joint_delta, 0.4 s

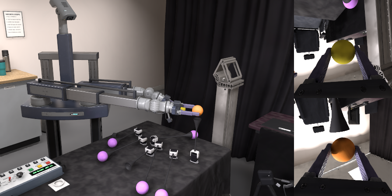R joints -64 223 238 79 -9 -67, 500 831 312, 30 95 -3, -93 30 22, 58. L joints 75 2 25 1 -24 -1, 217 794 223, 24 88 -40, -97 26 0, 58. Torso joints 551. Camera 1839 472 793, -96 6 -29, 5 100 1

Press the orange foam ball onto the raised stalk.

R500500500504500497490 L499500500498501502490 T489
